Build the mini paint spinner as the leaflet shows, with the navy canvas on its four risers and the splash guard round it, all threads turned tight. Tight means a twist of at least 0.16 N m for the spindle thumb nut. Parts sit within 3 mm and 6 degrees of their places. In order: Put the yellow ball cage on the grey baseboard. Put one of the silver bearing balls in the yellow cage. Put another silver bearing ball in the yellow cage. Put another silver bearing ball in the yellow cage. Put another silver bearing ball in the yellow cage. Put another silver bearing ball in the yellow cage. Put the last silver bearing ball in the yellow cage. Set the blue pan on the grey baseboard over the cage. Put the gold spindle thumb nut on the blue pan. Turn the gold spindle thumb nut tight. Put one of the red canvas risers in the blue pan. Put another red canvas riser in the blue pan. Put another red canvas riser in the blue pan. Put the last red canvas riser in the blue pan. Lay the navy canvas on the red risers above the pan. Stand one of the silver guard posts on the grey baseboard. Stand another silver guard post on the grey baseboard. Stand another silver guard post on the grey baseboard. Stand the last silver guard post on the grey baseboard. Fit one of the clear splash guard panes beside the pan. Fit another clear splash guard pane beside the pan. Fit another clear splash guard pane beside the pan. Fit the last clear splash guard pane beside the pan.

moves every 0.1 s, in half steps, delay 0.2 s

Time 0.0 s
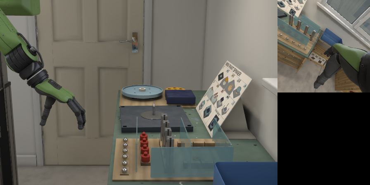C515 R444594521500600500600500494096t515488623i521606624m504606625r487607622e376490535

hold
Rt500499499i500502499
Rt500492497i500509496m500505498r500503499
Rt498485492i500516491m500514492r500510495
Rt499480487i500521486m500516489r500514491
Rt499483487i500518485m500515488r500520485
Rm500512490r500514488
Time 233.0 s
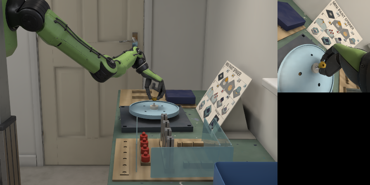C515 R519623692500598483600500503022t515527624i523564626m506564625r490543556e464576631

hold
hold
hold
R499498501
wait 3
R499510501501496499500
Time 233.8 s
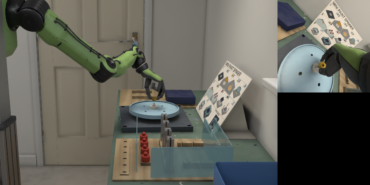C515 R519622692500598483600500503022t515527624i524564625m506564625r490543556e464576631

R499520501501492499500
R497522500500492500500
R500516500500494500500
R500514500500494500500
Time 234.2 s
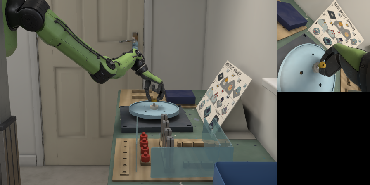C515 R519625692502599483600500507022t515527624i524564625m506564625r490543556e464577630

R500514500
R499508501500498500500
hold
Rt500511497i499496499m500493497
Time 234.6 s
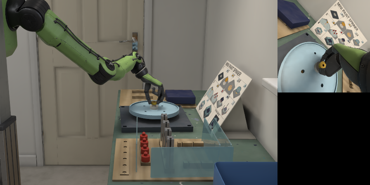C515 R519628692502599483599500510022t515527624i524563625m506564625r490543556e463578629

Rt500513497i499495499m500492497
Rt500510498i499496499m500494498
Rt500503500i500499500m500498500
Rt500499500i500501500m500501500
Rt500498500i500502500m500502500
Rt500497500i500504500m500503500
Rt500496500i500504500m500503500
Rt500498500
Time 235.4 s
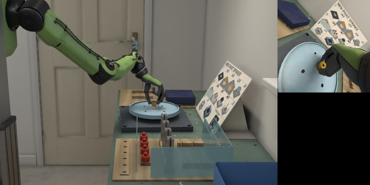C515 R519628693502599483599500511025t515525624i524565625m506566625r490543556e463578629

R499500499i500503500m500502500r500498504
Rr500497506
Rm500501500r500498508
Rm500501500
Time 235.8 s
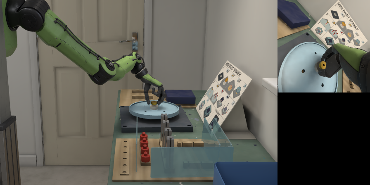C515 R519629692502599483599500511031t514523624i524569626m506569625r490542556e463578629

Rr500500504
hold
hold
R500500500506510500500
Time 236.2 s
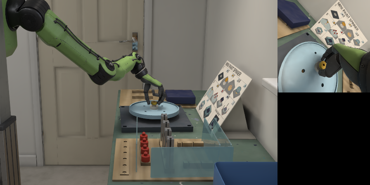C515 R519629692502599483599500511033t514523624i524570626m506570625r490540565e463578629

R501500499510520499500
R500500497511522501500r500500501
R500498497511522501500
R499498499513524499500
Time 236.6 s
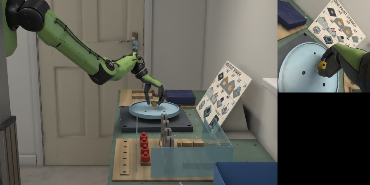C515 R519629692501599488600500501033t514523624i524570626m506570625r490540565e463578629

R500500497513524499500
R500500497510524499500
R501498499510522499500
R502498511508512500500
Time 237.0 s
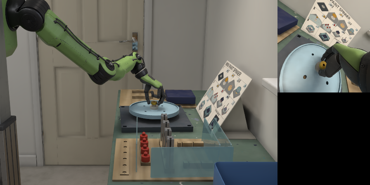C515 R519629692500600496599500484033t514523624i524570626m506570625r490540566e463578630

R503498524505500503500
R493498525503494503500
R482500519503494503500
R477500499500500500500
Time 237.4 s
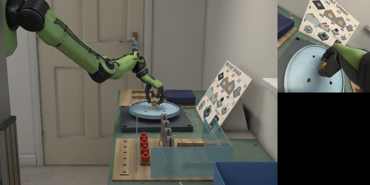C515 R519628696498600502597502477033t514523624i524570626m506570625r490540566e462577632

R478500482499504499500
R482502471496504498500m499493499
R485502468495506497500m499488498
R486502467495506497500m499486497
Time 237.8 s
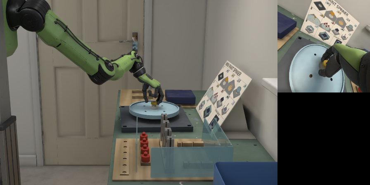C515 R516628695499600502597501478038t514523624i524571626m507580627r490540566e462578631

R493502468496506496500i498493499m499487496
R517500480497506497500i498489499m499492497
R540498497i498489498m500501500
R541500525501496504500m500505502
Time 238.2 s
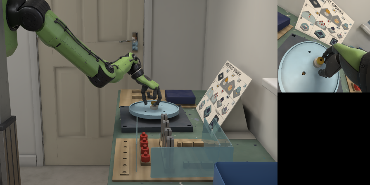C515 R515629689502600499597498474033t514523624i524576626m506566624r490540566e463580626

R523502547505490506500i500501500
R490500546507490505500t504504500i501503501
R467498529504494504500t505507500
R464500502501500501500t502502500
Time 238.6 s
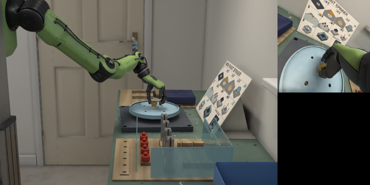C515 R521629695499600501597501477034t513520625i523568625m506570625r490540566e463576633

R476500482499504499500
R483502469497506497500t500499500
R484502466496506496500m499490498
R486502467495506497500m499487497
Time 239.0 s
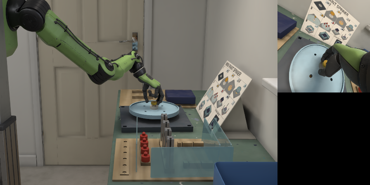C515 R516628696498600502598502478036t516524625i524570625m507579627r490540566e462578632

R493502468495506497500i498493499m500488497
R517502480i497490499m500492498
R540500497i498489498m500501500
R541498525503498503500i499494499m500504501
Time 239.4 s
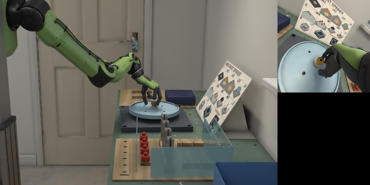C515 R515629689502600499597498474034t515523625i525577626m506568625r490540566e463580626

R523500547507492507500i500501500m500505501
R490500546505492506500t504504500
R467498529504494504500t504507499
R463498503501498501500t501502499
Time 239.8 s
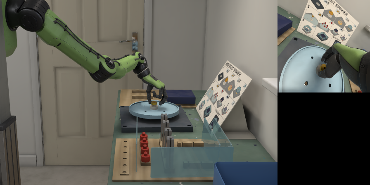C515 R521629695499600501597502477034t514520625i523568625m506570625r490540566e463577632

R476500482499502499500
R483502469497506497500t499499500m499494499
R485504465496506496500m499490498
R486504467495506497500m499487498
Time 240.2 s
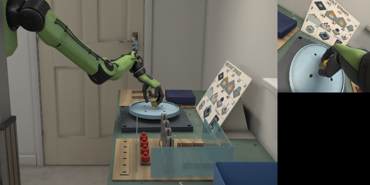C515 R516628695499600502598502478036t516524624i523570625m508579627r490540566e462578632

R492502470495506497500m499488497
R515500481496506498500i498490499m499492498
R540500497i499489498m500501500
R541500525503496503500i500494499m500504501
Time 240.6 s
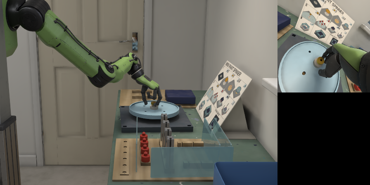C515 R515629689502600499597498474033t515523624i524576626m506566624r490540566e463580626

R523500547505492506500i500501500m501505501
R492498545507492505500t504504500
R467498529505494503500t505506500
R463500503501498501500t501502500
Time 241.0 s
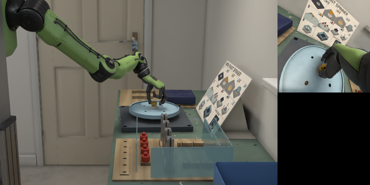C515 R521629695498600501597502477034t513520624i523568625m506570625r490540566e463576633

R476500482499502499500
R483502469497506497500m498495499
R485504465495508497500m498490498
R488504465495506497500m498487498
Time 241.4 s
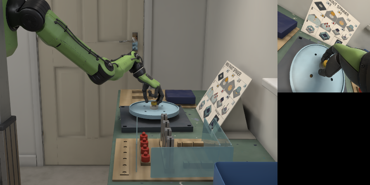C515 R516628696499600502598502479035t515524624i523570625m508579627r490540566e462579631

R493502468495506497500m499487497
R517500480i498490499m499492498
R540500497i499489499m500501500
R540500524503498503500m500504501
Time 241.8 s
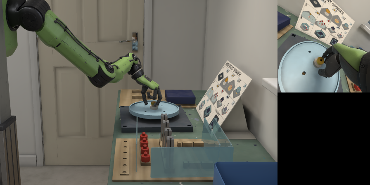C515 R515629689502600499597498474032t515524624i524576626m506566624r490540566e463580626

R523500547505492506500i500501500m501505501
R490498546505490506500
R468498531504494504500t505506500
R471500515t501502500
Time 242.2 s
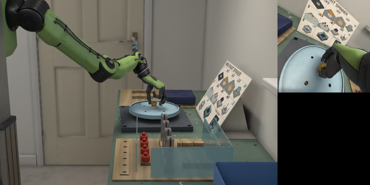C515 R521629695498600501597502477034t513520625i523568625m506570625r490540566e463577632

hold
hold
Rm499496500
R496500498m499495499
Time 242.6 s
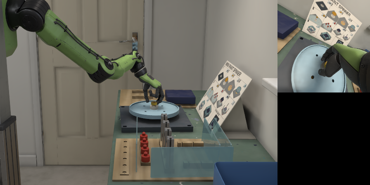C515 R517629698497600502598503479033t515524625i523570625m507574626r490540566e461578634

R492500488499502499500
R486502478497504497500m499494499
R483502469497506497500m499492498
R484502464495508497500m498488498
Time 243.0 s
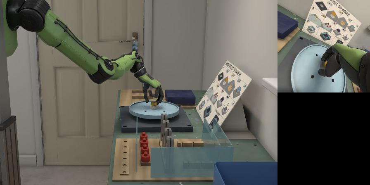C515 R517629697498600502598503479034t515524624i523570625m507575626r490540566e461578633

R487504464495508497500i500499500m498485497
R492502470496506496500m499486496
R515500481497504497500i498490499m500492497
R540498497i498490499m500503501
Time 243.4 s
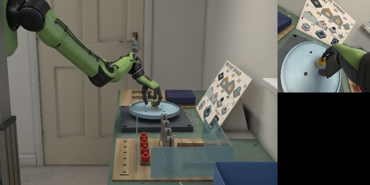C515 R515629691501600500597499475035t515524624i525578626m506570626r490540566e462580627

R541500525501496504500m501507502
R523500547507492507500i500501500
R490498546507492505500
R467498529504494504500t505506499
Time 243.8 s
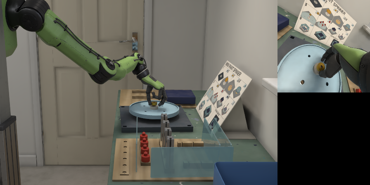C515 R521629690501600499597499475032t511520625i523568625m506567625r490540566e463577630

R466500504501498501500t502502500
R476500482499502499500t501500500
R482502471497506497500t499499500m499495499
R484504466496506496500m498490498
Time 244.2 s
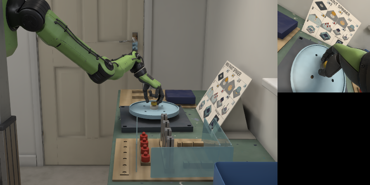C515 R517629697498600502598503479034t516524624i523570625m507575626r490540566e461578633

R486504467495506497500i500498500m498487498
R493502468495506497500i499493499m498488497
R515500481496506498500i498490499m499493498
R540500497i498489498m500501500
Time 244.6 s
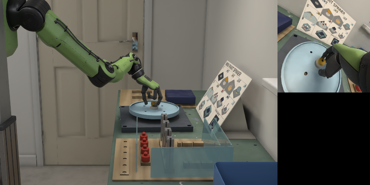C515 R515629690501600500597499475036t515523624i525578626m506569625r490540566e462580627

R541500525503496503500m501504501
R523500547505490506500i500501500
R490498546507492505500t504504500
R467498529505494503500t505506500
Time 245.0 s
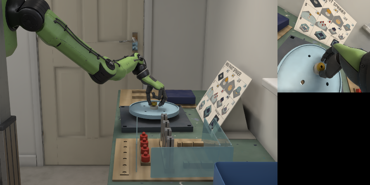C515 R521629692500600500597500476035t510518624i523567624m506569625r490540566e463577630

R463500503501498501500t502502500
R476500482499504499500
R483502469497506497500t499500500
R485504465495506497500m498490498
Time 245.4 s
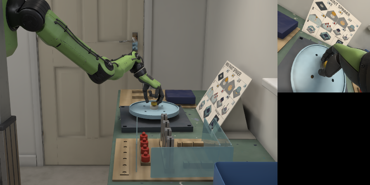C515 R516629697498600502598502479035t516524624i523570625m508578627r490540566e461578633

R488504465495506497500m498487498
R492502470495506497500m499488497
R515500481496506498500i498490499
R540500497i498489499m500501500
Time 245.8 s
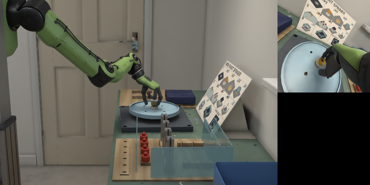C515 R515629690501600500597499475035t515523624i525578626m506569625r490540566e462580627

R541500525503496503500m500504501
R523500547505490506500i500501500
R490498546507492505500t505503500
R467498529505496503500t505506499
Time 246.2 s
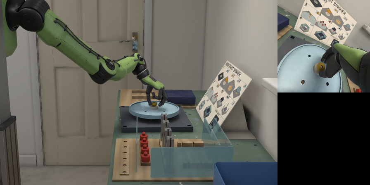C515 R521629690500600499597499475033t511520624i523567625m506568625r490540566e463578630

R466500504501498501500
R476500482499502499500t500501500
R482502471497506497500t499499500
R485504465495506497500m499490498
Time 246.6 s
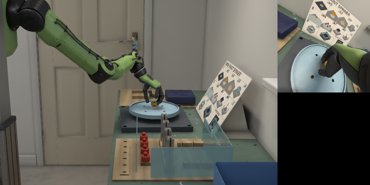C515 R516629697498600502598502479034t516524624i523570625m507577626r490540566e461578633

R488504465495506497500m499487498
R492502470495506497500m500488497
R515500481496506498500i498490499
R540500497i499489499m500501501
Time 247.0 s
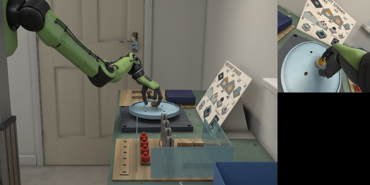C515 R515629690501600500597499475035t515523624i525578626m506569625r490540566e462580627

R541500525503496503500m500504501
R523500547505490506500i500501500m500504501
R492498545507492505500t504504500
R467498529505494503500t505506500
